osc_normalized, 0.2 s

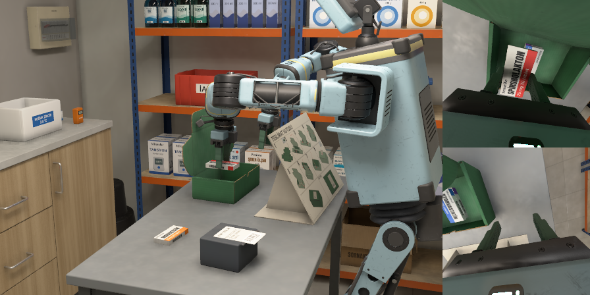R 446 -187 136, 13 1 -99, 3 -100 0, 68. L 500 71 121, 5 -1 -100, 2 -100 1, 51. Base. Camera -324 1773 641, 43 -87 -24, -90 -44 -1

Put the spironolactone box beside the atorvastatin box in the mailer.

[0.000, 0.000, 0.000, 0.000, 0.000, 0.000, -0.24, 0.031, -0.208, -0.031, 0.004, 0.003, 0.006, 0.09, 0.000, 0.000, 0.000]
